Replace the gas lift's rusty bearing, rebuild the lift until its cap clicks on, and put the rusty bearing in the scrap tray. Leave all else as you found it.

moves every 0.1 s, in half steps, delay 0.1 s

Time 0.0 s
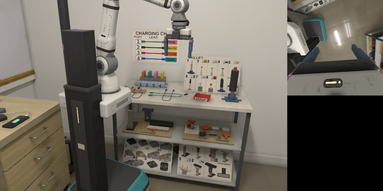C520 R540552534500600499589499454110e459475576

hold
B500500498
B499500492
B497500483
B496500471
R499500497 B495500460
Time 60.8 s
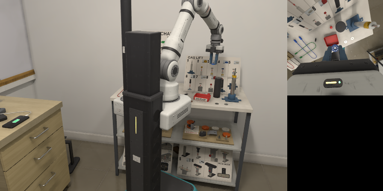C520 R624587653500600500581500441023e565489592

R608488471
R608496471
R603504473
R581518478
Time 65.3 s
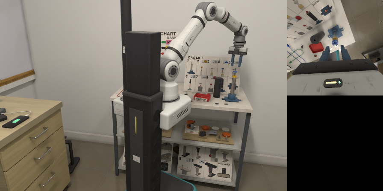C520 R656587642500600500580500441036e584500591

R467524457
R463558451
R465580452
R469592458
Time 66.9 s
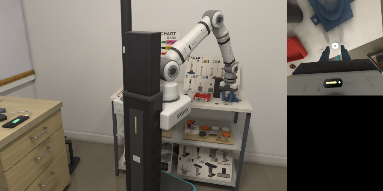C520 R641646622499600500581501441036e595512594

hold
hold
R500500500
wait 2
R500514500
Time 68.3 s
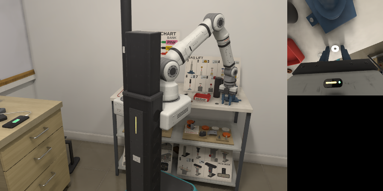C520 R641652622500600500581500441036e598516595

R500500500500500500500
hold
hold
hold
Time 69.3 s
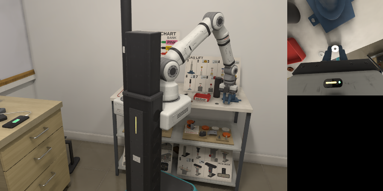C520 R641646622500600500581500441023e595512594

R504406506
R505402508
R510400512
R513398516
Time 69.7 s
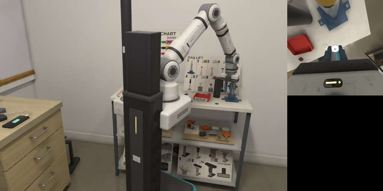C520 R642625624500600500581500441023e587501589

R516400519
R519402524
R521406529
R525408535
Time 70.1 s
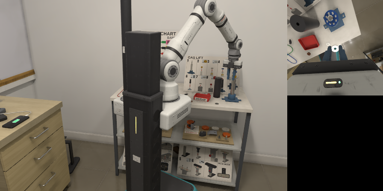C520 R646604629500600500581500441023e581495586

R532412540
R536422546
R539444549
R537470549
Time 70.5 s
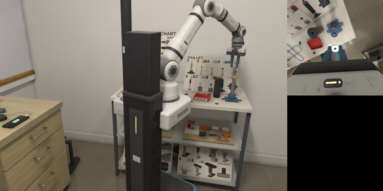C520 R653587638500600500581500441023e581497589

R527504536
R517530522
R509530510
R503518503
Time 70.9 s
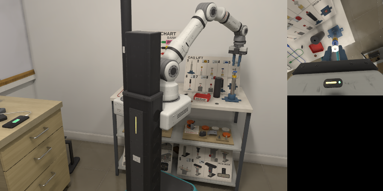C520 R657590644500600499581500441023e585502593

R498506499
R499504497
hold
hold
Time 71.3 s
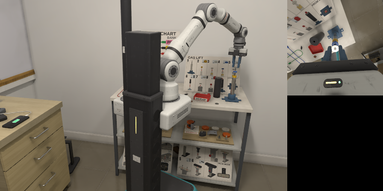C520 R657592644500600500581500441023e586503593

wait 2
R500502500
R500504500
R500508500
R500508500
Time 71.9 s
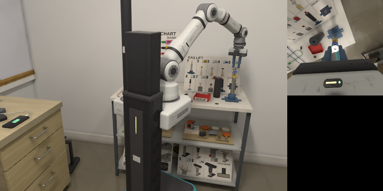C520 R657593644500600500581500441023e586503593

R500508500
R500510500
R500512500
R500510500
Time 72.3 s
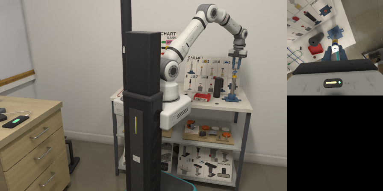C520 R657594644500600500581500441023e587504594

R500510500
R500510500
R498510499
R498508499
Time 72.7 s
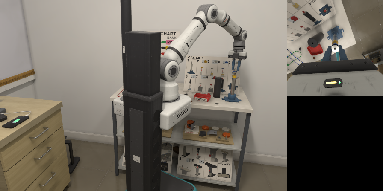C520 R657597644500600500581500441023e587504594

R500504500
hold
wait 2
R500500500500500500514
R500500500500500500513
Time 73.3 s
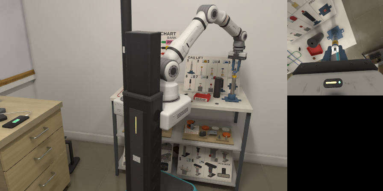C520 R657598644500600500581500441023e587505594

hold
hold
hold
hold
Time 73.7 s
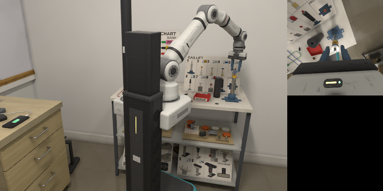C520 R657598644500600500581500441036e587505594

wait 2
R500474500
R497448501500500500528
R486438508
R471448519
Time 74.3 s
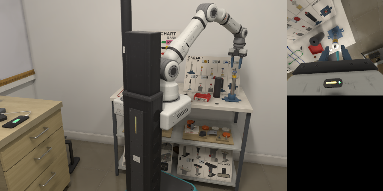C520 R656589644500600500580500441049e585502593

R451476537
R432510549
R429544552
R435566546
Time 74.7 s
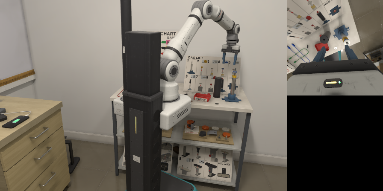C520 R644590654500600500581500441064e578499597

R448582536
R462584526
R480564514
R492540503
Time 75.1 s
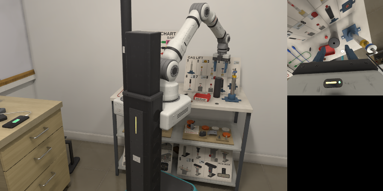C520 R635607660500600499581500441064e578503603

R498520499
R497510501
R499506502
hold
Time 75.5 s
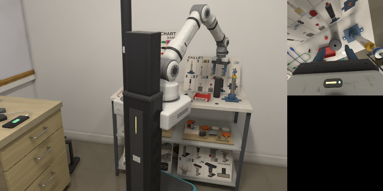C520 R635610660500600500581500441064e579504604

hold
hold
hold
R500528500
R501554498
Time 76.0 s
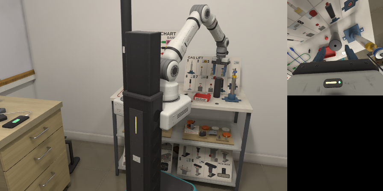C520 R635612660500600500581500441064e579505604

R500560500
R498548499
R496530499
R500516500
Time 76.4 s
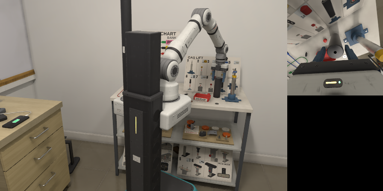C520 R635623660500600500581500441064e582510607

hold
R501502498
hold
hold
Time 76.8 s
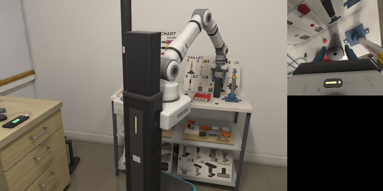C520 R635623660500600500581500441064e582510607

hold
R500500500500500500460
R500500500500500500460
R500500500500500500460
R500500500500500500460
R498498499500500500460
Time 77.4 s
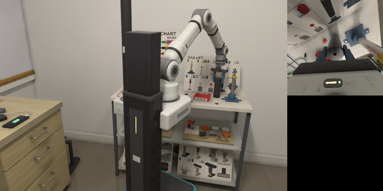C520 R635624660500600500581500441050e583510607

R498498499500500500490
R500498500500500500490
R500498500502500501490
hold
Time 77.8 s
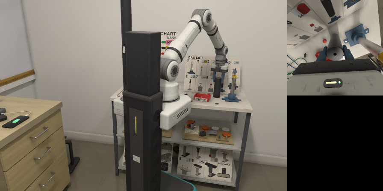C520 R635624660500600500581500441050e582510607

hold
hold
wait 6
R499486502
R499470502
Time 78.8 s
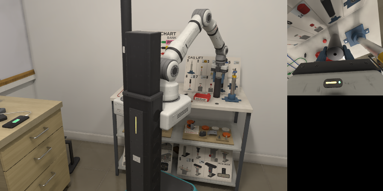C520 R635623660500600500581500441050e582510607

R500440500
R501414496
R504400495
R506396496
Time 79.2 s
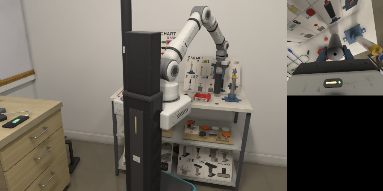C520 R635612660500600500581500441050e579505604

R510394495
R512392492
R518394488
R521396484
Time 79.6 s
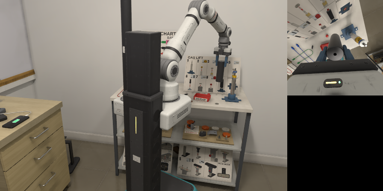C520 R637587658500600500581500441050e574497597

R526398482
R532400478
R541408471
R550420464
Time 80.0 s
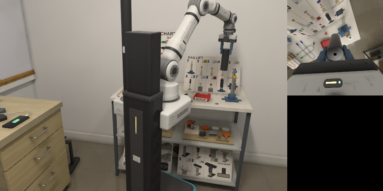C520 R643565654500600500580500441050e575495593

R556444459
R554474461
R542514469
R528542478
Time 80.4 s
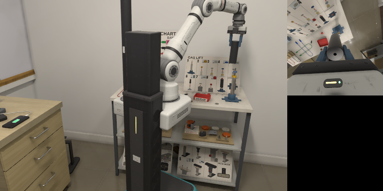C520 R655556646500600500580500441050e581497590

R512548490
R503538497
R498522499
R498510499
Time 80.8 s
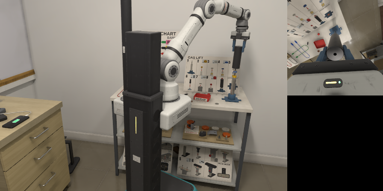C520 R657566644500600500581500441050e582498590

R500502500
R498500499
R498500499
hold
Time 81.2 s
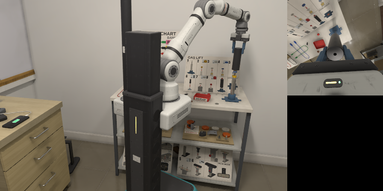C520 R657567644500600500580500441050e582498590

hold
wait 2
R498500495
R497502492
R498504495
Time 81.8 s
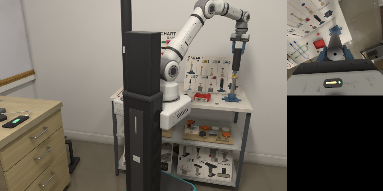C520 R657568643500600500580500441050e582498590

R498506499
R500510500
R500510500
R499508497
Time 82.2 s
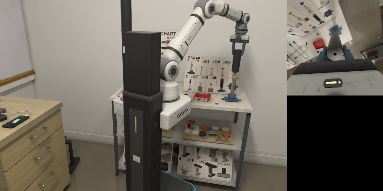C520 R657571643500600500580500441050e582498590

R498508499
R500508500
R500508500
R500508500
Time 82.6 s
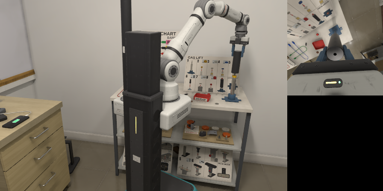C520 R657573643500600500581500441050e582498590

R498508499
R498508499
R499508497
R501508498
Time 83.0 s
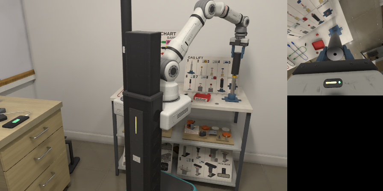C520 R657575643500600500581500441050e583499590

R500508500
R500508500
R498508499
hold
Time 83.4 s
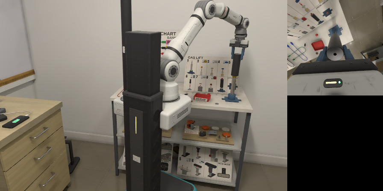C520 R657578643500600500581500441050e583499591

hold
hold
R500512500
R500530500
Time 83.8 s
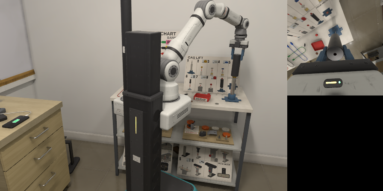C520 R657579643500600500581500441050e583499591

R500554500
R499568502
R499572502
R499564502
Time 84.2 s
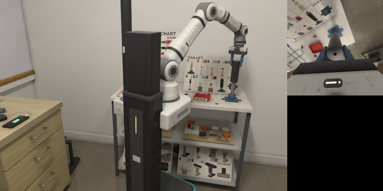C520 R657593643500600500581500441050e586503593

R500546500
R500528500
R500518500
R498518499
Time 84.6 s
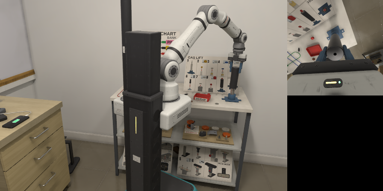C520 R657601644500600500581500441050e588506595

R498520499
R500524500
R500512500
hold
